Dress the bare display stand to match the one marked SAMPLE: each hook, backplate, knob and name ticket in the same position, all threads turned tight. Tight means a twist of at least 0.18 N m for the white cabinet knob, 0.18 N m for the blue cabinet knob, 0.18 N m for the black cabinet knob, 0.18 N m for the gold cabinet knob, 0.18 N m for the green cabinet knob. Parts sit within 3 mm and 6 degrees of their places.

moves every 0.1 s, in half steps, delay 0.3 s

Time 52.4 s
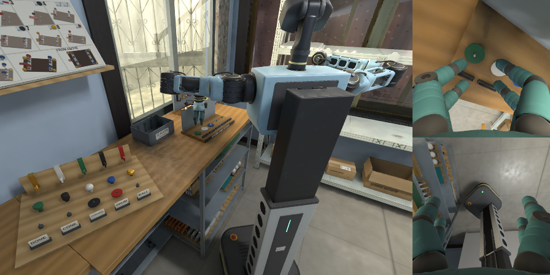C531 R647604523499600500583500445112t519434631i519566631m481566631r481434631e706557475 L491644528500600500512500599039t519528631i519473631m481473631r481527631e462566460

B478548572
B477551576
B476553578
B475554578
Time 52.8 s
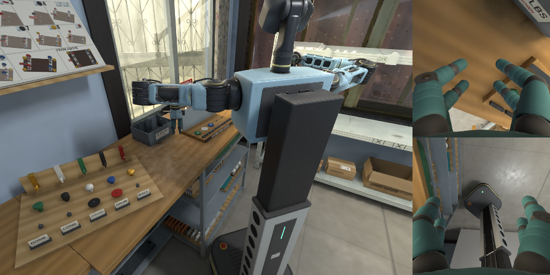C531 R613603521500600500592500460112t519434631i519566631m481566631r481434631e680557484 L458645499500600500495500600039t519528631i519473631m481473631r481527631e443566427

B476553577
B477551574
L504498500 B479547570
B481543563
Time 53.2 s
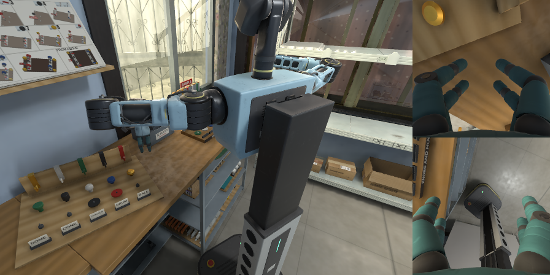C531 R569603509500600500598500482112t519434631i519566631m481566631r481434631e643557489 L424645452501600500472500596039t519528631i519473631m481473631r481527631e426566378

B483538555
B486532546
B490525537
B493518526
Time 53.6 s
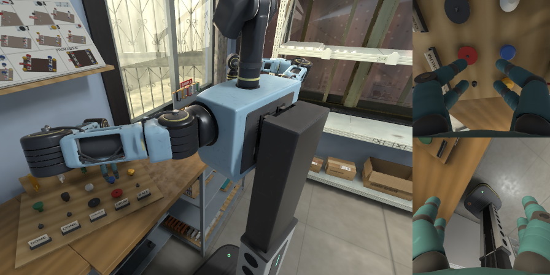C531 R533603490500600500600500503112t519434631i519566631m481566631r481434631e610557487 L403645403501600501452500588039t519528631i519473631m481473631r481527631e421566332

B496510514
hold
hold
hold
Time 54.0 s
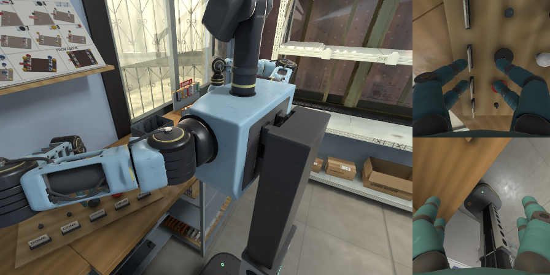C531 R515603476500600500599500515112t519434631i519566631m481566631r481434631e592557482 L396645375501600501442500581039t519528631i519473631m481473631r481527631e422566307

hold
hold
hold
hold
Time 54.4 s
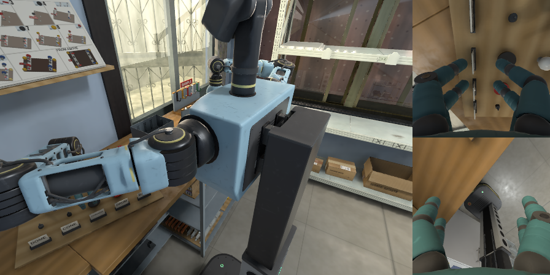C531 R515604476500600500599500516112t519434631i519566631m481566631r481434631e591557482 L397644374500600500441500581039t519528631i519473631m481473631r481527631e422566306

hold
hold
L495510513
L489524530
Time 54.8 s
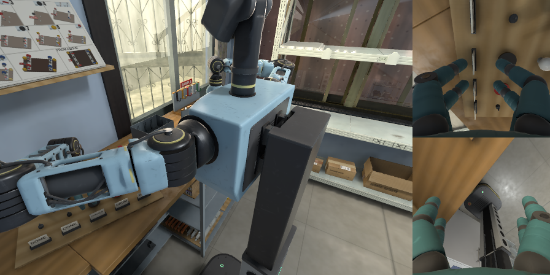C531 R515603476500600500599500516112t519434631i519566631m481566631r481434631e591557482 L396644374500600500441500581039t519528631i519473631m481473631r481527631e422566305

L478542552500502500500
L473556565
L474568563
L482574549
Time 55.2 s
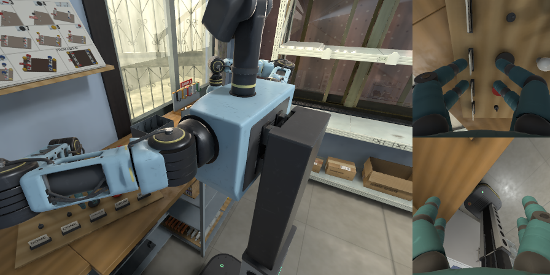C531 R515603476500600500599500516112t519434631i519566631m481566631r481434631e591557482 L395646376501600500441500581039t519528631i519473631m481473631r481527631e422567308

L490564526
L496548509
L500528500
L501512498501500503500
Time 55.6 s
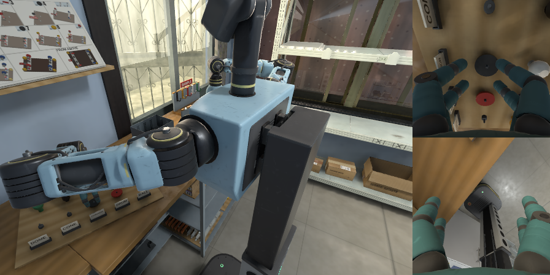C531 R515603476500600500599500516112t519434631i519566631m481566631r481434631e591557482 L391658387502600500442501581039t519528631i519473631m481473631r481527631e420573323

hold
hold
hold
Lt500496500i500505500m500505500r500496500
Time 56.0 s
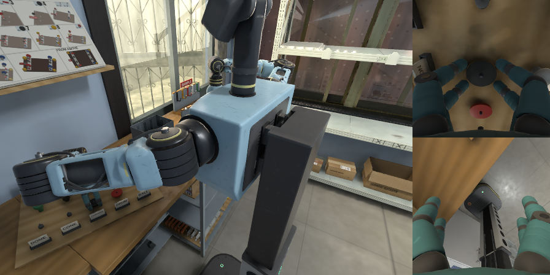C531 R515603476500600500599500516112t519434631i519566631m481566631r481434631e591557482 L390664388501600500442500581039t519528631i519473631m481473631r481527631e420576326

hold
Lt500496500i500505500m500505500
Lt500496500i500505500m500505500r500496500
Lt500496500i500505500m500505500r500496500
Lt500501500i500500499m500501500
